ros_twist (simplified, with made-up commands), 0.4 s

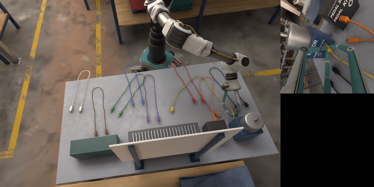R 744 -551 58, 48 -66 -58, -34 47 -82, 7, tips 0 -5 197, 11 7 199, -10 6 199. Base. Camera 506 -1121 1039, -27 40 -87, 88 47 -6

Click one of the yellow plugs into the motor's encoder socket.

twist: {linear: {x: 0.003, y: -0.007, z: 0.001}, angular: {x: 0.00, y: 0.00, z: 0.00}}
gripper: {position: 0.014}
thumb: {thumb_x: 0.000, thumb_y: 0.005, thumb_z: -0.002}
index: {index_x: -0.014, index_y: -0.009, index_z: -0.010}
middle: {middle_x: 0.014, middle_y: -0.007, middle_z: -0.010}
cmd_vel: {linear: {x: 0.000, y: 0.000}, angular: {z: 0.000}}
